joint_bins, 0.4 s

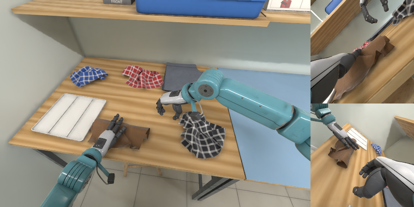R joints 73 24 -74 94 69 -59 -4, 500 10 872, 0 0 -100, 36 93 0, 40, tips 15 19 124, 21 74 125, 4 74 126. L joints -20 13 -7 126 -9 -34 19, 406 223 765, 43 -1 -90, -90 4 -43, 28, tips 56 -104 74, 26 -141 100, 4 -153 102. Torso joints 271. Base. Head 9 49. Camera 160 12 1323, 65 10 -75, 15 -99 0

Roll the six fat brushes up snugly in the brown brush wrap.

128 128 128 128 128 128 128 106 128 128 128 128 128 128 128 128 128 135 128 127 123 130 126 128 75 128 128 128 128 128 128 128 128 128 128 128 128 128 128 128
